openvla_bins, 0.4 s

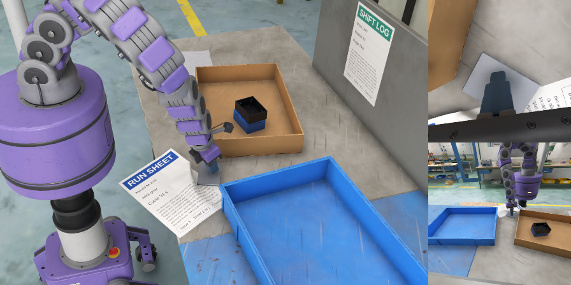R -4 80 1398, 24 63 74, 58 52 -63, 0. Base. Camera 978, -1 -77 -64

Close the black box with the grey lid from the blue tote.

116 122 126 128 128 128 1 128 128 128
